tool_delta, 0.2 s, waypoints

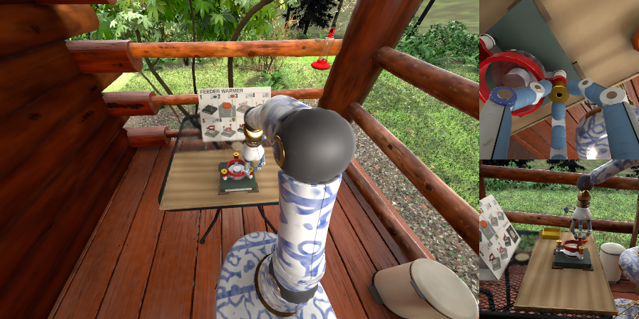R 49 533 448, 0 100 0, 53 1 -85, 21, tips 0 -18 147, 16 10 146, -16 8 146. Camera 1378, 0 73 69, 100 0 0

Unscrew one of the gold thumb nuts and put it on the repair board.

R501501499500500444485t500511495i489493494m512494494
